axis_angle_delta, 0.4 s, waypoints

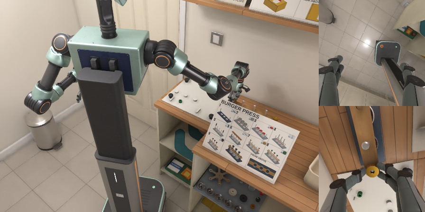R 413 -608 114, 0 0 -100, -83 56 0, 23, tips 0 -21 147, 12 19 147, -12 19 147. L 215 282 127, 0 0 -100, 0 -100 0, 126, tips 0 75 145, 12 -74 147, -12 -74 147. Base. Camera -930 -455 1203, 73 18 -66, 22 -98 -3

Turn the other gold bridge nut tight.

right position: 0.0 -0.1 -0.1; rotation: -0.01 0.00 -1.00 30.3; gripper: 0.6; thumb: 0.0 1.6 -0.6; index: 0.0 -1.1 -0.4; middle: 0.0 -1.0 -0.4
left position: 0.0 0.0 0.0
base: 0.0 0.0 0.0
